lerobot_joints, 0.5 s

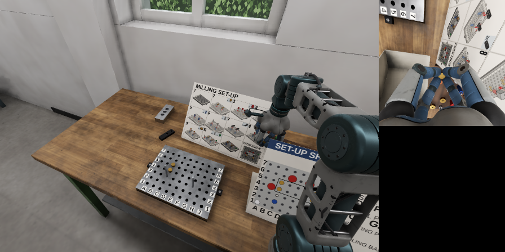R joints 4 -23 10 99 0 69 54, 578 111 1020, 3 1 -100, 82 -57 2, 12, tips 0 -15 157, 16 0 157, 0 16 157, -16 0 157. Torso joints 575. Base. Head 24 43. Camera 16 197 1552, 67 30 -68, 41 -91 0
{"j1.pos": 3.9, "j2.pos": -23.0, "j3.pos": 9.9, "j4.pos": 98.8, "j5.pos": 0.1, "j6.pos": 69.2, "j7.pos": 54.1, "grip.pos": 8, "thumb_x.pos": 0.0, "thumb_y.pos": -15.3, "thumb_z.pos": 156.6, "index_x.pos": 15.7, "index_y.pos": 0.0, "index_z.pos": 156.8, "middle_x.pos": 0.0, "middle_y.pos": 15.8, "middle_z.pos": 156.9, "ring_x.pos": -15.6, "ring_y.pos": 0.0, "ring_z.pos": 156.7, "t1.pos": 574.8, "forward.pos": 0.0, "left.pos": 0.0, "turn_left.pos": 0.0, "pan.pos": 24.1, "tilt.pos": 43.0}

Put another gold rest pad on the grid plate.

{"j1.pos": -8.6, "j2.pos": -24.5, "j3.pos": 9.5, "j4.pos": 104.9, "j5.pos": 1.2, "j6.pos": 66.0, "j7.pos": 81.3, "grip.pos": 0, "thumb_x.pos": 0.0, "thumb_y.pos": -4.5, "thumb_z.pos": 151.3, "index_x.pos": -1.3, "index_y.pos": 0.0, "index_z.pos": 147.6, "middle_x.pos": 0.0, "middle_y.pos": -1.2, "middle_z.pos": 147.7, "ring_x.pos": 1.4, "ring_y.pos": 0.0, "ring_z.pos": 147.5, "t1.pos": 574.9, "forward.pos": -0.1, "left.pos": 0.0, "turn_left.pos": 0.0, "pan.pos": 24.0, "tilt.pos": 43.0}
